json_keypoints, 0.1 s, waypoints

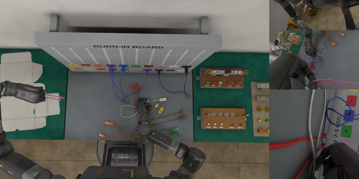R 396 -158 5, 58 -56 -59, 69 72 0, 5, tips 17 32 107, 19 59 109, 7 45 62, -10 43 56, -22 42 51. L 406 377 319, 29 -17 -94, 50 87 0, 0, tips 16 -42 107, 19 -51 108, 7 -45 63, -10 -43 56, -22 -42 51. Base. Camera 308 -67 1275, 13 -1 -99, 1 -100 1
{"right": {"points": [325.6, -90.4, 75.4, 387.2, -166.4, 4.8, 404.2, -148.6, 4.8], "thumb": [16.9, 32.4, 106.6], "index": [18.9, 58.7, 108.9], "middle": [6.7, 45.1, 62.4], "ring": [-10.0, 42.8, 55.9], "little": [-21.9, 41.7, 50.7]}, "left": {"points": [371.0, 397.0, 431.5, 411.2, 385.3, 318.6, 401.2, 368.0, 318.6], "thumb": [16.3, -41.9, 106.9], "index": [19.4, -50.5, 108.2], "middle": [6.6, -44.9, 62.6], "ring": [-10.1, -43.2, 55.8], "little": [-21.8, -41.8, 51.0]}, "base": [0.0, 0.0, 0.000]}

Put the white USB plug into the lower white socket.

{"right": {"points": [327.8, -96.3, 119.2, 390.7, -171.1, 48.9, 404.5, -156.7, 48.8], "thumb": [19.0, 43.7, 100.5], "index": [21.0, 45.5, 101.1], "middle": [6.7, 45.1, 62.2], "ring": [-9.9, 43.7, 55.7], "little": [-22.1, 41.7, 50.4]}, "left": {"points": [371.6, 396.4, 431.7, 411.7, 384.7, 318.7, 401.7, 367.4, 318.8], "thumb": [20.3, -60.7, 93.6], "index": [23.2, -32.7, 94.3], "middle": [6.6, -44.9, 62.5], "ring": [-10.2, -43.5, 55.6], "little": [-21.1, -40.9, 51.8]}, "base": [-0.6, -0.8, 0.000]}
